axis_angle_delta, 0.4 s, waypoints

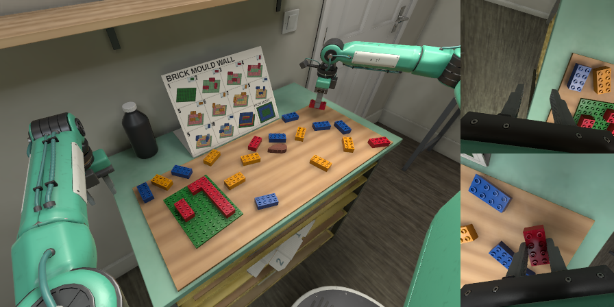R 582 -532 73, 1 0 -100, 30 -95 0, 30. L 794 286 111, 0 1 -100, -17 -98 -1, 44. Camera 287 315 600, 50 -52 -70, -74 -67 -4

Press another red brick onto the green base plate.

right position: 0.0 15.0 0.3; rotation: 0.04 0.06 -1.00 5.8; gripper: 2.0
left position: 0.0 0.0 0.0; rotation: -0.91 0.34 -0.25 0.1
